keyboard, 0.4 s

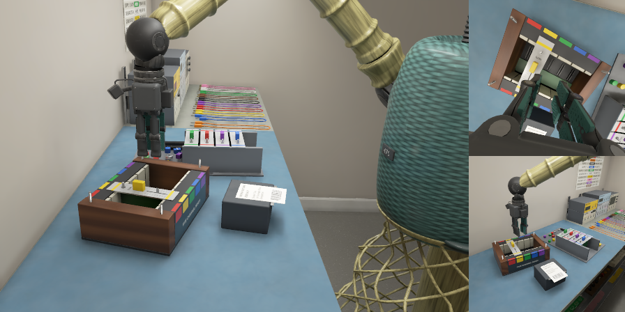R -173 325 835, 0 100 0, 5 0 100, 30. Base. Camera 511, 2 38 93, 100 -4 0

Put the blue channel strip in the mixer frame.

> d47 r1 w79 q23
